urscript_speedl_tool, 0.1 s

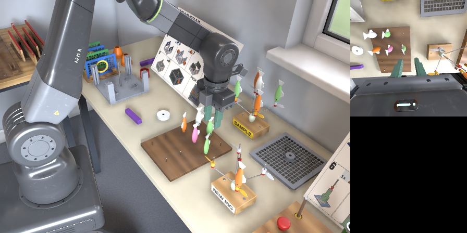R 115 606 720, 0 100 0, 58 0 -81, 32. Base. Camera 1548, 1 64 77, 100 -1 0

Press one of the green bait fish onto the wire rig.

speedl(in_tool([0.026, -0.048, 0.079, 0.00, 0.00, -0.72]), a=5)
rq_move(181)
set_base([0.000, 0.000, 0.00])
